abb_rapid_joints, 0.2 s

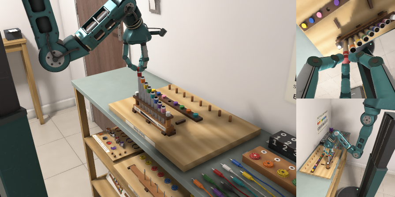R joints 30 -1 129 26 -95 146, 370 -115 217, 0 -1 -100, -97 -23 0, 11, tips 0 -13 151, 13 8 151, -12 7 151. Torso joints 845. Base. Camera -360 -800 573, 67 60 -44, 65 -76 -5
MoveAbsJ [30.3,-1.3,128.7,26.2,-95.3,146.4], vmax, fine, tool0;
g_MoveTo 11.3;
Set_thumb [0.0,-13.0,150.7];
Set_index [13.1,7.6,151.2];
Set_middle [-11.9,6.8,151.2];
Set_torso [845.0];
Set_base [0.0,0.0,0.0];

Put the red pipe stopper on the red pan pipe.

MoveAbsJ [30.3,-1.8,127.8,26.1,-94.1,145.8], vmax, fine, tool0;
g_MoveTo 35.3;
Set_thumb [0.0,18.6,127.2];
Set_index [-25.9,-15.4,113.3];
Set_middle [27.1,-14.2,113.2];
